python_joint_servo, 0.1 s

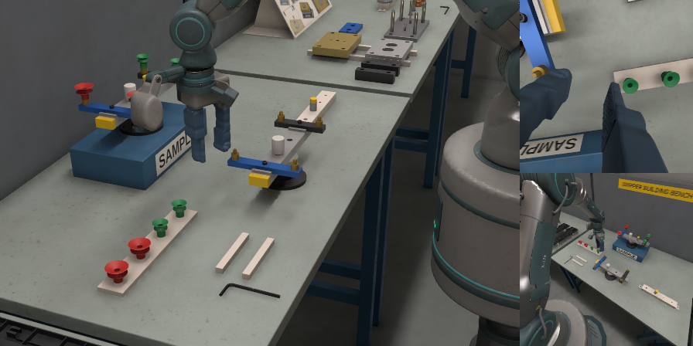R joints -16 40 93 0 47 44, 602 163 131, 0 0 -100, 47 88 0, 40. Torso joints 244. Base. Camera 52 1275 744, 32 -82 -47, -93 -35 -1
arm.servo_j([-0.278, 0.691, 1.630, -0.002, 0.816, 0.770])
arm.gripper.move(0.040)
torso.move(0.244)
base.move(0.000, 0.000, 0.000)

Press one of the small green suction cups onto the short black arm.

arm.servo_j([-0.317, 0.772, 1.533, 0.004, 0.833, 0.544])
